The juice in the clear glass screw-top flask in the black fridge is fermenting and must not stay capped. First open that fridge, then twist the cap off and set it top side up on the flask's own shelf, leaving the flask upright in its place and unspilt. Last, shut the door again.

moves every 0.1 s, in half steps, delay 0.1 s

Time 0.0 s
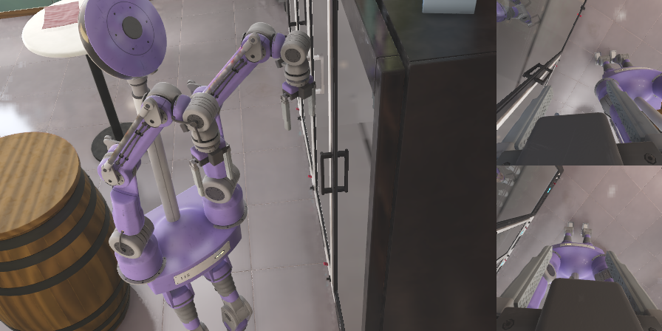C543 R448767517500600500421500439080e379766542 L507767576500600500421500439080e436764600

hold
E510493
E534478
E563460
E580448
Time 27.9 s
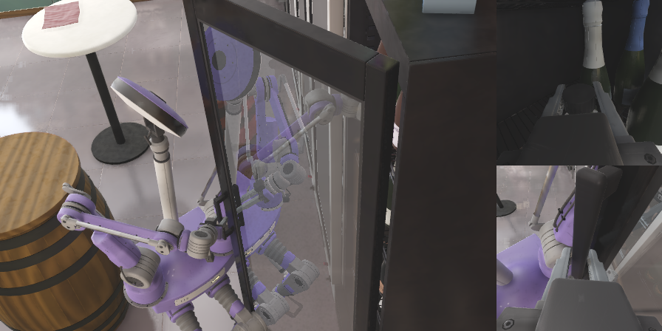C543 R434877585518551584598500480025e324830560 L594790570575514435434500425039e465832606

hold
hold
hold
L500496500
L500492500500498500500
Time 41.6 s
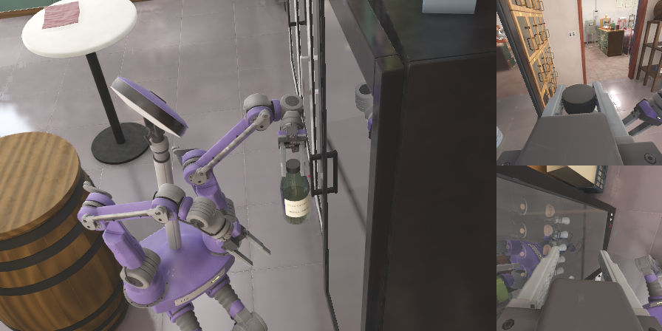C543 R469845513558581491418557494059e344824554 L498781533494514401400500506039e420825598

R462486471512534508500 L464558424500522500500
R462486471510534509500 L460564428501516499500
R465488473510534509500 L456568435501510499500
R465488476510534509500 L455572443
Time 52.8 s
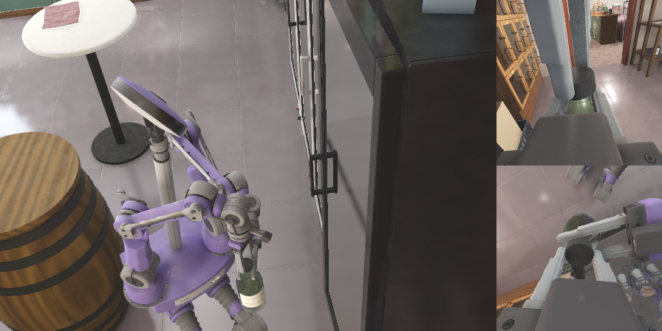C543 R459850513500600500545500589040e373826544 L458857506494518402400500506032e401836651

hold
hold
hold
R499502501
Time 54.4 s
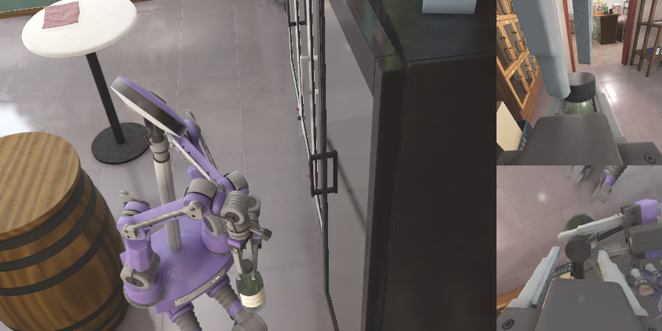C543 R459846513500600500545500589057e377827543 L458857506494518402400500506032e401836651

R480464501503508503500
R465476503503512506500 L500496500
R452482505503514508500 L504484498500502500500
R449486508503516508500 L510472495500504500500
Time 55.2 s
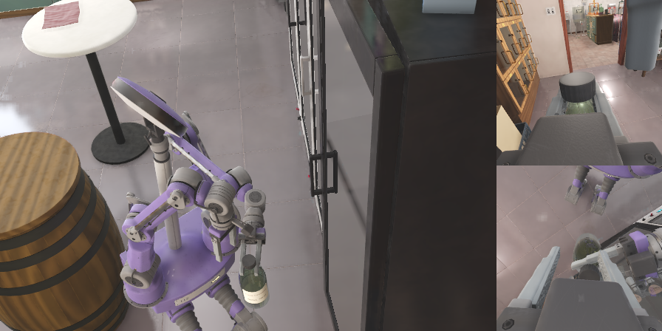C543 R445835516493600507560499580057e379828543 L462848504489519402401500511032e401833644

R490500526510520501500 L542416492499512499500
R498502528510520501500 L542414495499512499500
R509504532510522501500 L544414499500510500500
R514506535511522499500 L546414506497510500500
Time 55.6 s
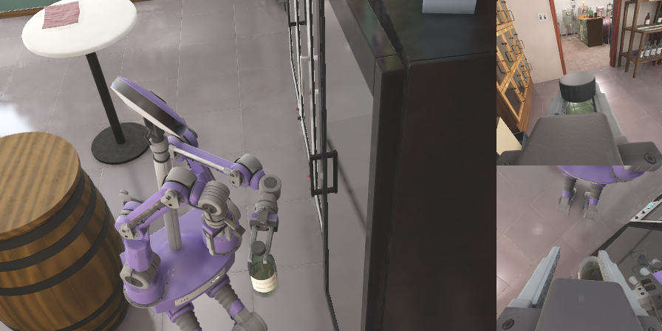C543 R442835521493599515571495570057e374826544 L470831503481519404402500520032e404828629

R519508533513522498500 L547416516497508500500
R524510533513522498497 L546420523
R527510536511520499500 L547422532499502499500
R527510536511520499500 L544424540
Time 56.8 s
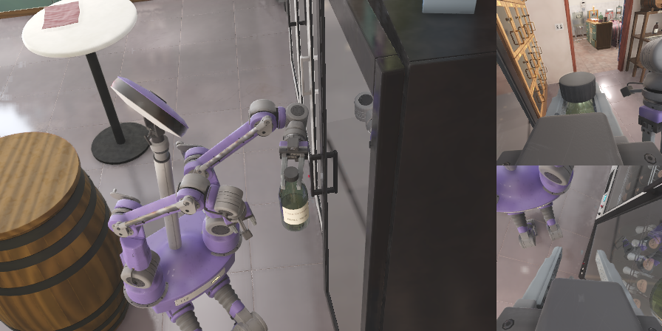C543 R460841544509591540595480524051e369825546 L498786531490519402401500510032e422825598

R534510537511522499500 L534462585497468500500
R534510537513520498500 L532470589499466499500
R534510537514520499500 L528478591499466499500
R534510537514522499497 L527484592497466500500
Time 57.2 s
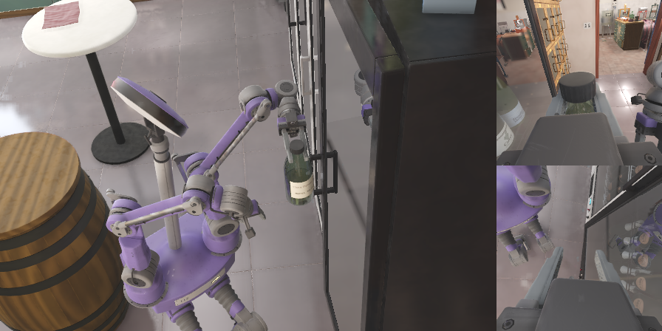C543 R467844552516587546597478507048e367825546 L505778550513519403401500487032e424826593

R534510537513522498500 L527492595497466500500
R531510537511522499500 L523502597499466499500
R531510537511522499500 L519512598499464499500
R534510537513522498500 L514518597499464499500
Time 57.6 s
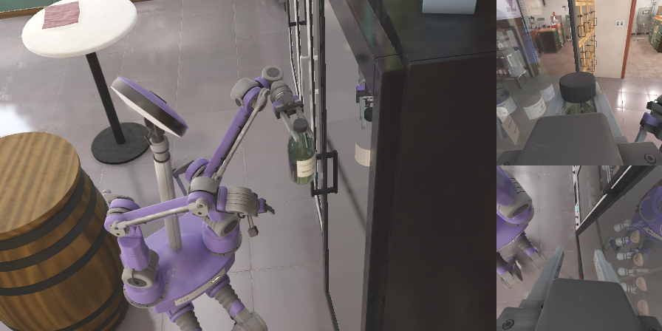C543 R475846561524583551597479489045e365824546 L510776571537519409407500463032e426827587

R534508537514522499500 L510524596499466499500
R533508535514522499497 L507528596499466499500
R533508538514520499500 L504532596500468500500
R531508537513520498500 L500536595500472500500
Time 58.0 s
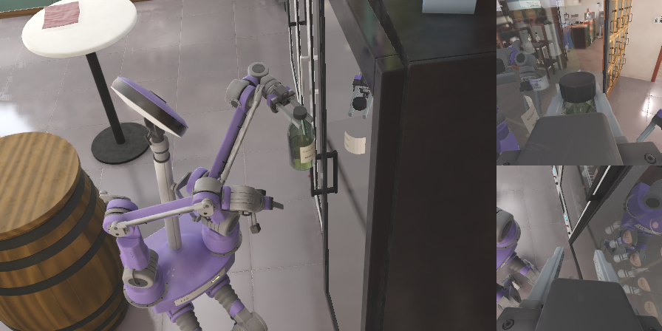C543 R482848569533577554594480471045e364824546 L512781592559518421420500440032e427830579

R532510540513522498500 L499536593497474500500
R530510541514522499500 L499536593497476500500
R529510543514520499500 L500532595500482500500
R527512544514520499500 L506524595500486500500
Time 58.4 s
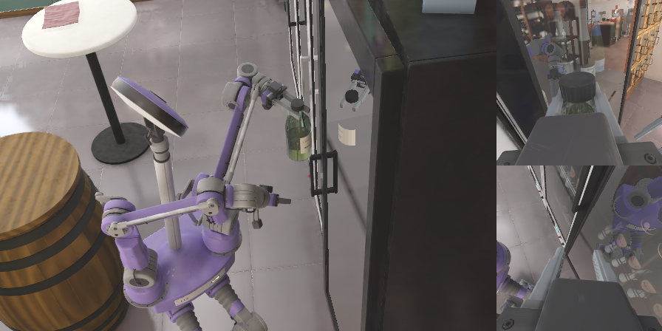C543 R489850577542572556588484455042e362824546 L512789612573518434433500426032e430832576

R526514548514520499500 L513510596
R525516553514518499500 L518494593500496500500
R524520560515516498500 L525470582
R521524566517516496500 L530448568
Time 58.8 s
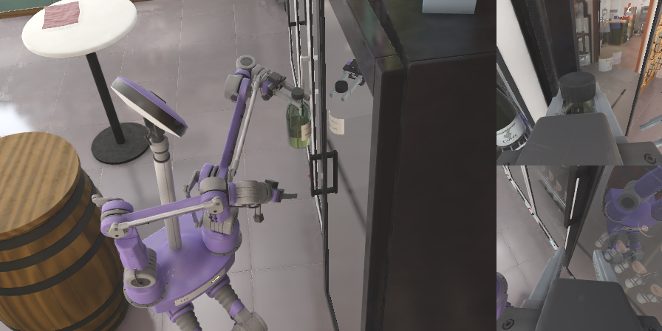C543 R495853588551566556580489441042e361824545 L514792632576518438437500422032e435828586

R519526569517516496500 L529430551
R517528570517516496500 L527420536
R519528571515514495500 L522422520
R520530567515510495500 L517432511
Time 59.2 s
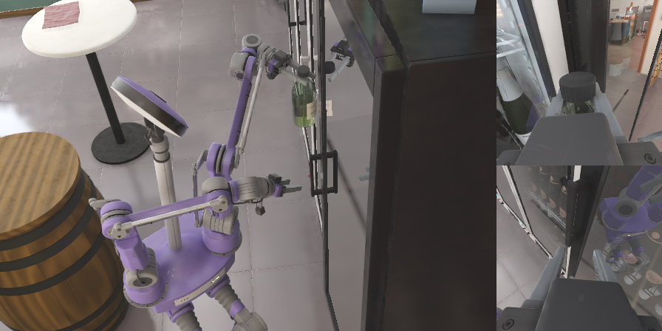C543 R500859603559557557572495431042e362825544 L520778644577519439437500422032e441824607

R522530558514508497500 L510448504
R526530551510506498500 L507462501
R532528542 L503478500
R534526531
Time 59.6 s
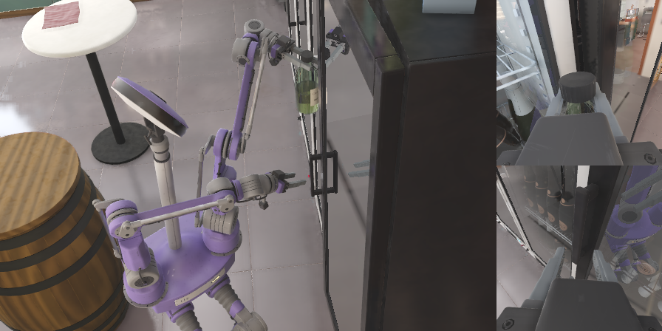C543 R505866616564550558567500426042e367825545 L523767646577519439438500422032e446826625

R523516516
hold
hold
hold
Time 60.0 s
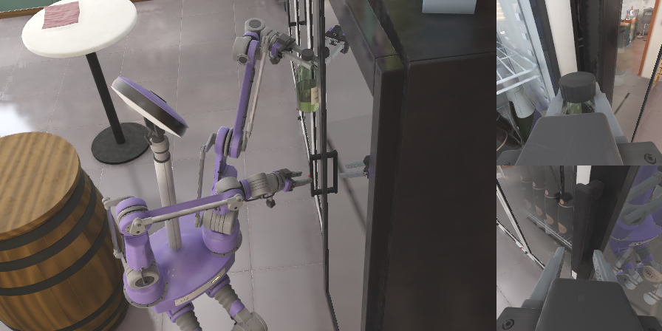C543 R510870621564550558567501426042e373825547 L523766646577518439438500422032e446826626

L499498499
hold
R499498499
hold
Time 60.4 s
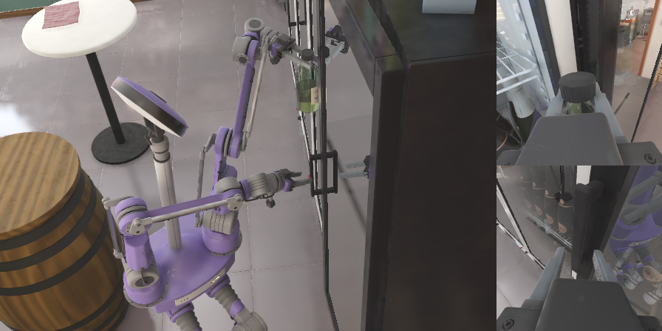C543 R510869621564550558567501426042e373825547 L523766646577518439438500422032e446826626

hold
hold
R510512512
R522526526497498500500
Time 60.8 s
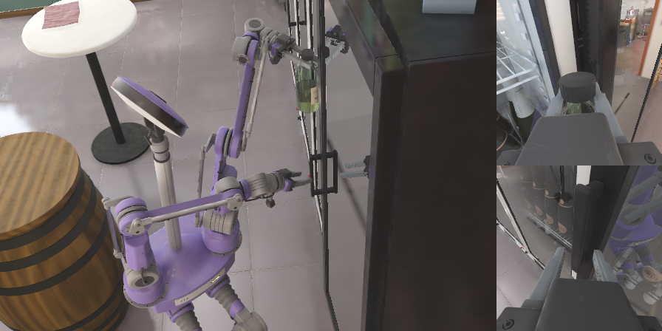C543 R510869621564550558567501426042e373825547 L523766646577518439438500422032e446826626

R530528533
R530526530
R524520522
R516512515
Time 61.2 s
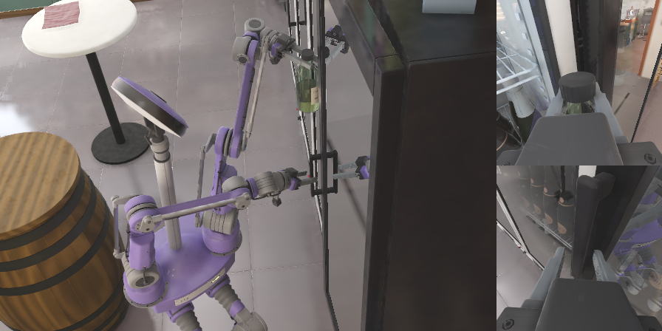C543 R516875627564550558567500426042e381827551 L523766646577518439438500422032e446826626

R507506507
hold
hold
R500498500500500500460
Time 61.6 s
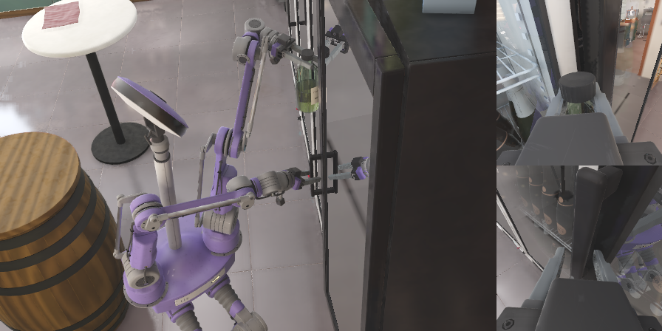C543 R518877629564550558568500426042e384828552 L523766646577518439438500422032e446826626

hold
hold
hold
R499500499
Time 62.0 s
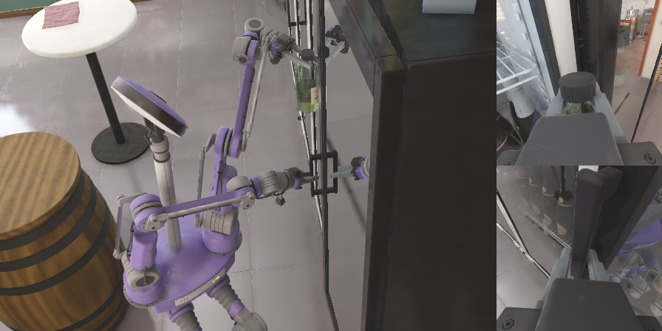C543 R518877629564550558568500426025e384828552 L523766646577518439438500422032e446826626

hold
hold
hold
R491500498
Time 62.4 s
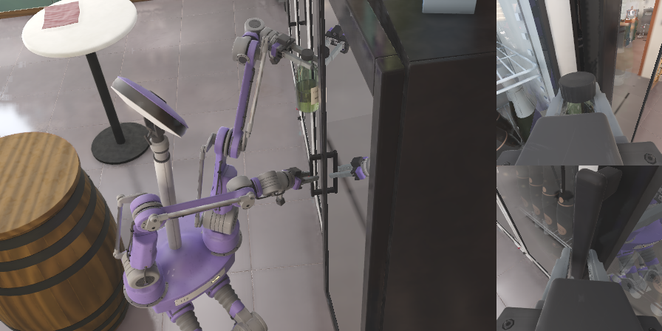C543 R518877629564550558568500426025e384828552 L523766646577518439438500422032e446826626

R481500497500498500500
R466500493500494500500
R451500488500492500500
R434500483500490500500
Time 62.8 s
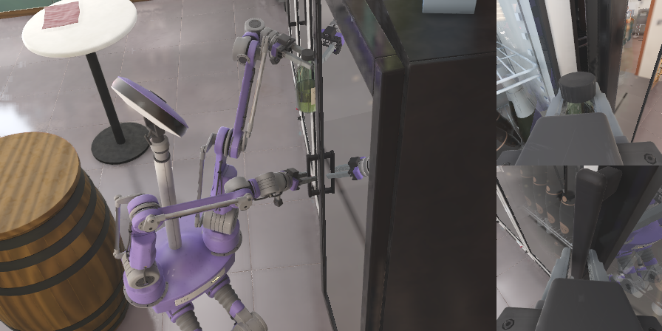C543 R514877628562550560569500428025e381827551 L523766646577518439438500422032e446826626

R420500478500486500500
R411500473500484500500
R409500469500484500500
R409500466500484500500
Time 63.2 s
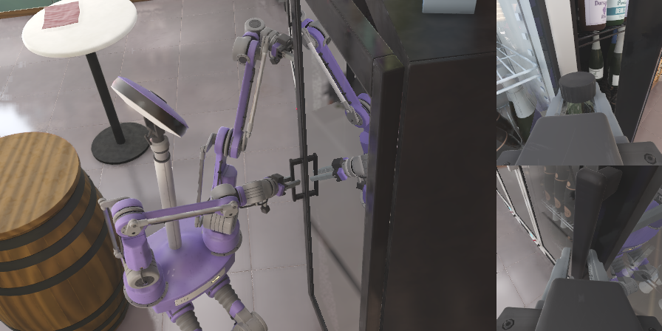C543 R498877624555550567577500437025e368825545 L523766646577518439438500422032e446826626

R410500462499486501500
R412500457499486501500
R412500454499486501500
R414500452499486501500
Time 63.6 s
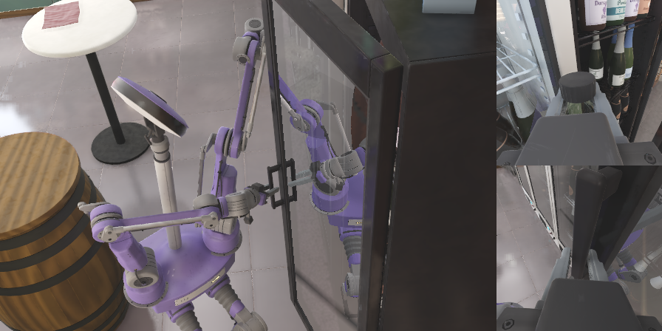C543 R478877616545550574586500448025e352825542 L523766646577518439438500422032e446826626

R417500449500486500500
R418500447500486500500
R421500444500486500500
R424500441499486501500
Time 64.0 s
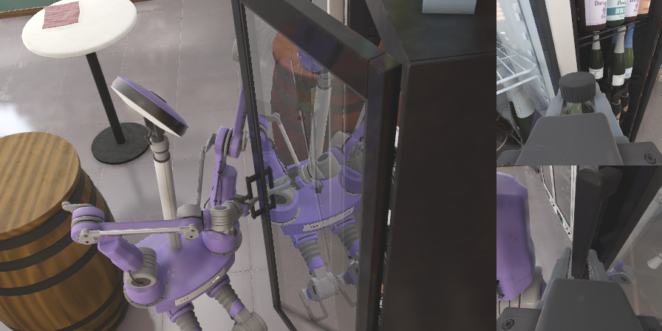C543 R459877605534550580592500461025e336828543 L523766646577518439438500422032e446826626

R428500440497486500500
R437500445497488500500
R447500451500490500500
R460500461500492500500
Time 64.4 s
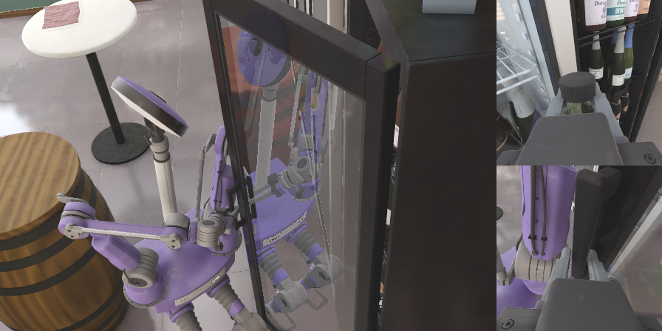C543 R443877593524550583596500473025e325830552 L523766646577518439438500422032e446826626

R472500472500494500500
R484500482
R494500492
hold
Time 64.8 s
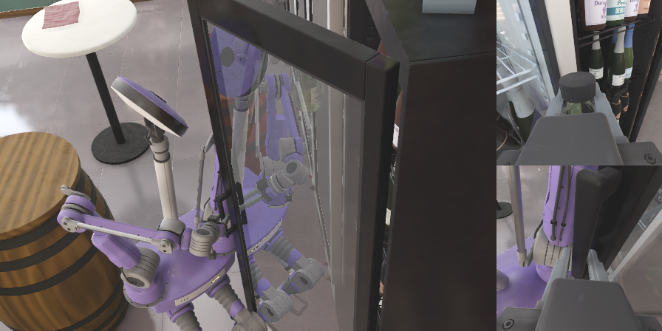C543 R436877587519550585598500479025e324830558 L523766646577518439438500422032e446826626

hold
R498500496 L499496486
R495500493 L501492469500502500500
R492500490500500500500 L500490449500506500500
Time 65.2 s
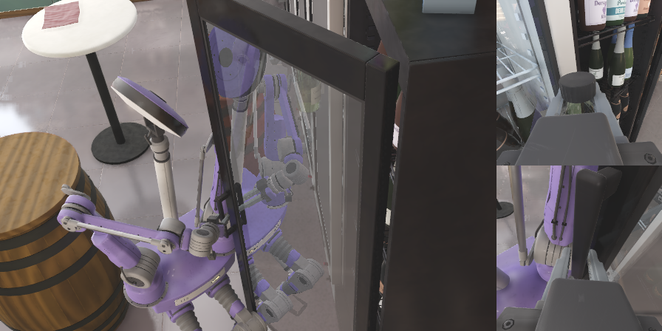C543 R436877586518550585598500479025e324830559 L523766645577518439438500422032e446826625

R494500492 L503490438500508500500
R495500493 L505490429500510500500
R495500493 L508492423500514500500
R497500494500502500500 L512498422501520501500
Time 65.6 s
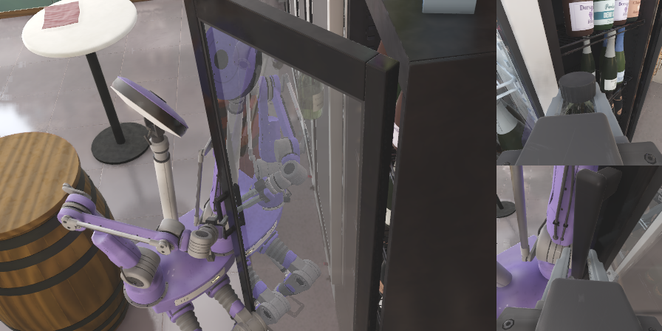C543 R434877585517550585598500480025e324830560 L525764632573518434433500425032e446825619

L516504423501524501500
R501500499500502500500 L521508424500526500500
L521510424501526499500
L519512426503526500500
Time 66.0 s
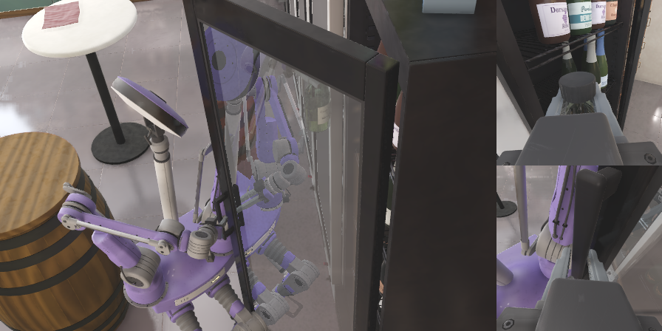C543 R434877585517550585598500480025e324830560 L528765615561517423422499438032e448825616

L516514426501528501500
L514518426501530501500
L511518426501528501500
L508518426503528500500
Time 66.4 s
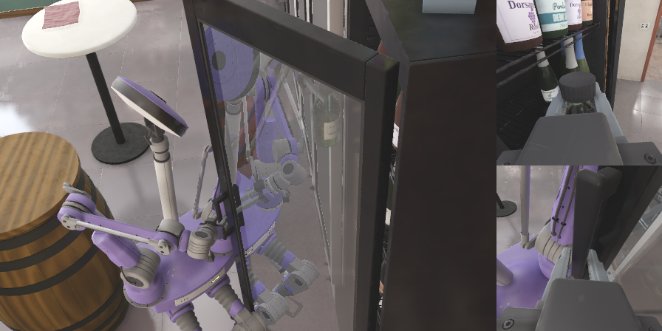C543 R434877585517550585598500480025e324830560 L532768599544517412411500455032e452827615

L504518425503528500500
L501518425501524501500
L499516424501520501500
L504514425503516500500
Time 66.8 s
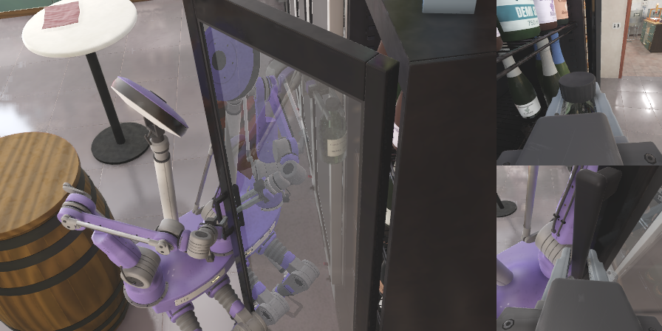C543 R434877585517550585598500480025e324830560 L534773582526517405403500474032e456828614

L512516427503514500500
L525524437500512500500
L539528446
L556524459501492501500
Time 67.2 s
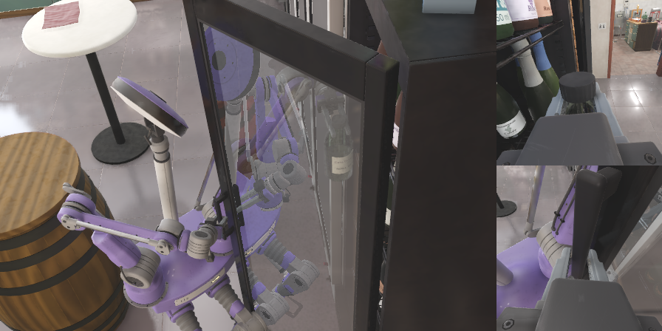C543 R434877585517550585598500480025e324830560 L537776567515517403401500485032e459829610

L572516474504478501500
L580512489501470501500
L584508500501466501500
L581506509501464501500
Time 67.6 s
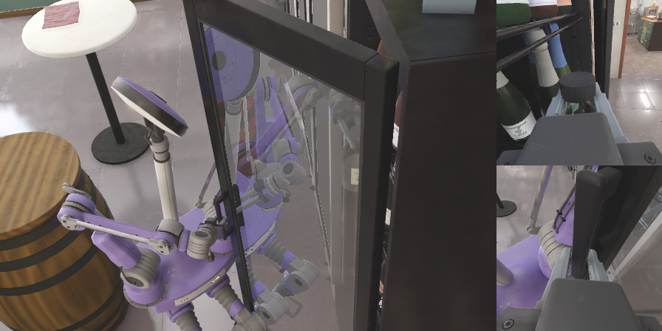C543 R434877585517550585598500480025e324830560 L551781560527518405404500473032e462831608

L580506519500462503500
L578504525499462501500
L578506525500462500500
L579512523499464501500
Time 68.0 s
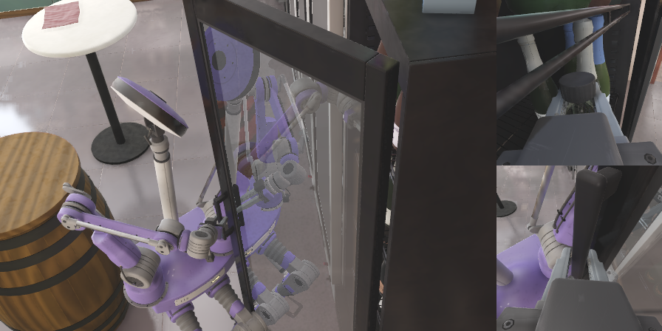C543 R434877585517550585598500480025e324830560 L568782563551518416414500448032e464831608

L579518520500468503500
L574524519500474503500
L567526518499480501500
L552522517500484500500
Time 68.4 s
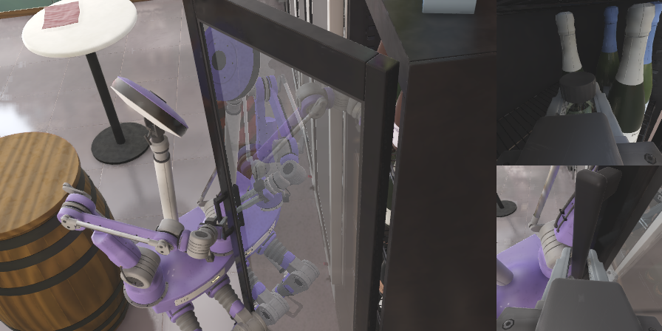C543 R434877585517550585598500480025e324830560 L585786567569518429428500430032e466833607

L538520515501488501500
L522518512
L509514505
L501512501501502501500
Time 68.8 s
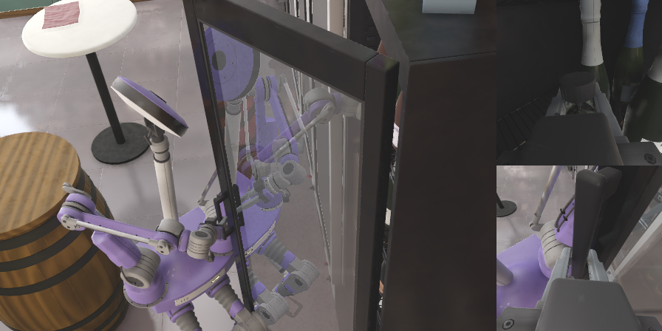C543 R434877585517550585598500480025e324830560 L594791570574518435434500425032e467833606

L499512499501504501500
L500508500
hold
hold
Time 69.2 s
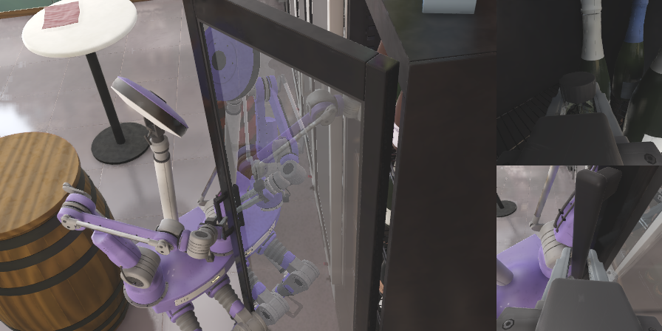C543 R434877585517550585598500480025e324830560 L594794570573518434433500426032e465832605

L500498500500500500500
hold
hold
hold
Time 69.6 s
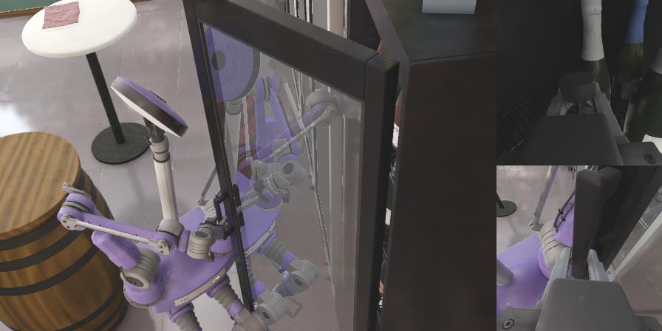C543 R434877585517550585598500480025e324830560 L595794570573517434433500426032e465832605

hold
hold
hold
hold
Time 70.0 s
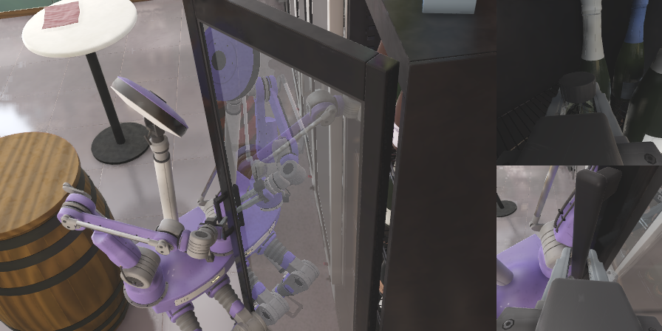C543 R434877585517550585598500480025e324830560 L595794570573518434433500426032e465832605

L500496500500500500526
L500500500
hold
hold
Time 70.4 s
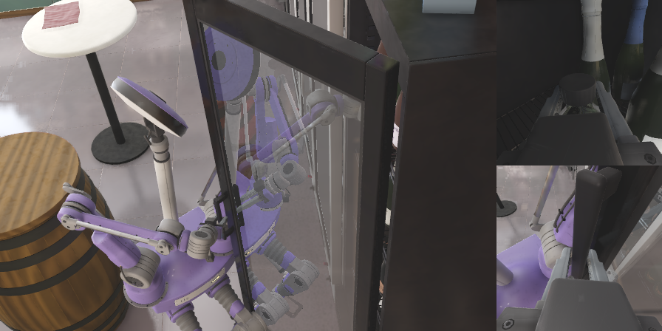C543 R434877585517550585598500480025e324830560 L594793570573517434433500426052e465832605

hold
hold
hold
hold
